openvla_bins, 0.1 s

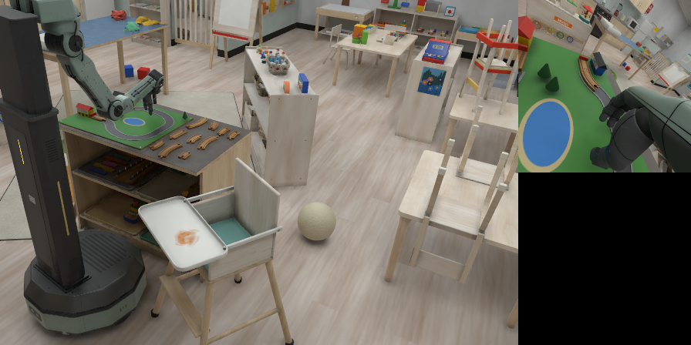R -626 -359 2547, -8 86 51, -39 -50 78, 52, tips 19 21 149, 31 92 150, 8 92 150, -13 48 80. Base. Camera 1095, 7 -86 -51

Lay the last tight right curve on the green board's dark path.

144 136 118 130 119 122 115 128 128 128 128 128 128 128 128 128 128 128 128 128 128 128
